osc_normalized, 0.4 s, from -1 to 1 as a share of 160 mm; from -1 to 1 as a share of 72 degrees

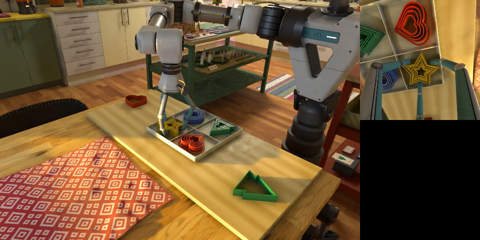R 512 -229 34, -1 -1 -100, 81 -58 0, 67, tips 0 -38 199, 32 20 200, -38 22 200. Base. Camera 946 400 503, -52 -70 -50, -80 59 1

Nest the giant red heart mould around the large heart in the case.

[-0.002, -0.036, 0.200, -0.006, -0.003, -0.042, -0.02, 0.000, -0.071, 0.000, 0.063, 0.027, 0.000, -0.038, 0.022, -0.004, 0.000, 0.000, 0.000]
